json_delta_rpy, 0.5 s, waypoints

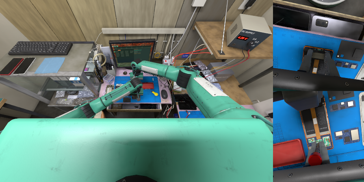R 597 1 56, -25 2 -97, 3 100 2, 6. L 480 3 28, 0 1 -100, -1 100 1, 29. Base. Head 0 60. Camera 120 0 766, 50 0 -87, 0 -100 0

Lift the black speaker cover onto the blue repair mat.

{"right": {"position": {"x": 0.2, "y": 0.3, "z": -1.2}, "rotation": {"roll": -0.3, "pitch": -0.2, "yaw": 0.0}, "grip": 0.00}, "left": {"position": {"x": -13.9, "y": -61.1, "z": 10.7}, "rotation": {"roll": -0.1, "pitch": 0.2, "yaw": -0.5}, "grip": 0.17}, "base": {"forward": 0.0, "left": -0.1, "turn_left": 0.0}}
